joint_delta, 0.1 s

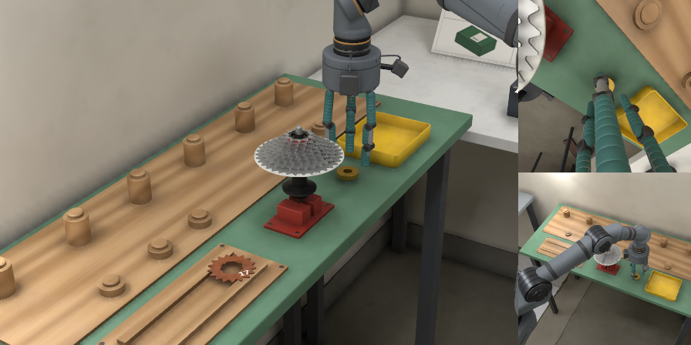R joints 35 -4 72 53 -17 65 -134, 615 -342 45, 0 1 -100, 100 -8 0, 54. Torso joints 865. Base. Camera -37 899 775, 50 -72 -48, -83 -55 -3

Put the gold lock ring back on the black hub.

R500500504491497508493500 B500500500
